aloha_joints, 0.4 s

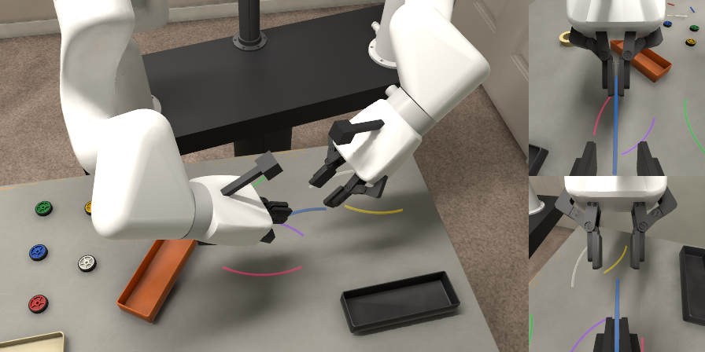R joints 1 14 -2 118 57 72 -130, 522 -161 140, -11 79 -60, 99 14 0, 4. L joints 53 14 -21 120 79 40 -110, 506 -59 146, 11 -75 -66, -99 -14 0, 35. Camera 905 -311 782, -57 20 -80, 33 95 0
[0.920, 0.236, -0.367, 2.087, 1.382, 0.693, -1.925, 0.40, 0.021, 0.242, -0.037, 2.063, 0.988, 1.258, -2.265, 0.04]

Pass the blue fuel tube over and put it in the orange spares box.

[0.923, 0.340, -0.328, 2.018, 1.464, 0.669, -1.963, 0.40, 0.021, 0.243, -0.037, 2.063, 0.988, 1.258, -2.266, 0.00]
